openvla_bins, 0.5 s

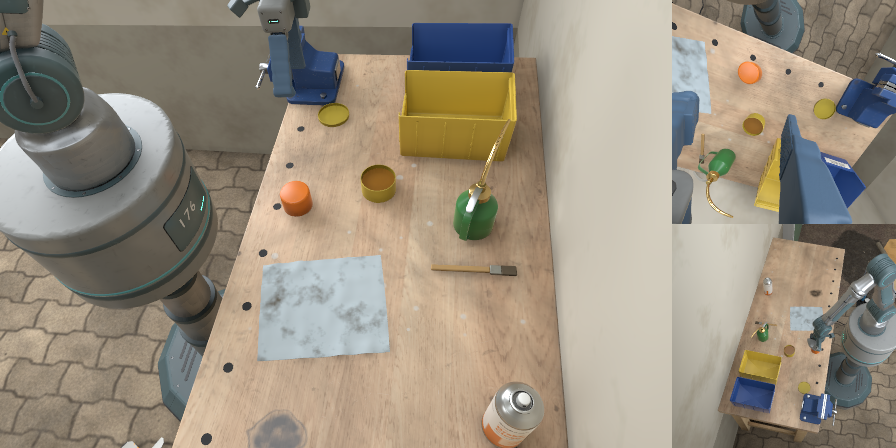R -75 -296 891, 13 57 81, 11 -82 56, 90. Camera 824, -11 -57 -81

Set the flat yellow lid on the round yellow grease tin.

132 132 156 112 111 65 255
